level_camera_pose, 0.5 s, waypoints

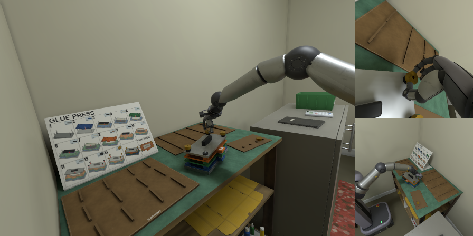R 130 276 763, 0 100 0, -26 0 97, 12, tips 13 22 91, 17 56 92, 5 38 53, -9 36 47. Base. Camera 366, -2 24 97, 100 10 0
R532569441500600500474500597012t500500500i500500500m500500500r500500500 B500500500

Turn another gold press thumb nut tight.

R532569441500600500475500597017t499496501i500504500m500500501
